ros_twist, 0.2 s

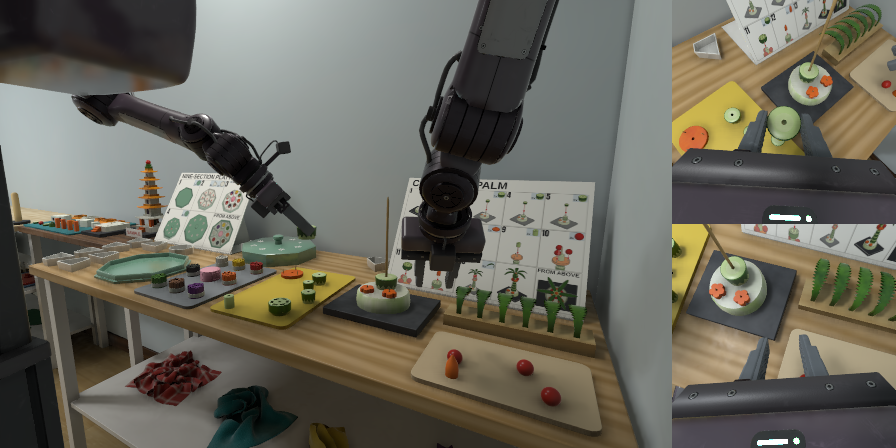R 330 -401 902, 56 13 -82, 23 -97 0, 36. L 405 -125 957, 43 -56 -71, -80 -60 -1, 39. Base. Camera -249 -471 1095, 91 38 -18, 39 -92 0

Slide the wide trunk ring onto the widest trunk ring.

right_twist: {linear: {x: 0.000, y: 0.000, z: 0.000}, angular: {x: 0.00, y: 0.00, z: 0.00}}
right_gripper: {position: 0.036}
left_twist: {linear: {x: 0.040, y: -0.163, z: 0.148}, angular: {x: 0.00, y: 0.01, z: -0.14}}
left_gripper: {position: 0.038}
cmd_vel: {linear: {x: 0.000, y: 0.000}, angular: {z: 0.00}}
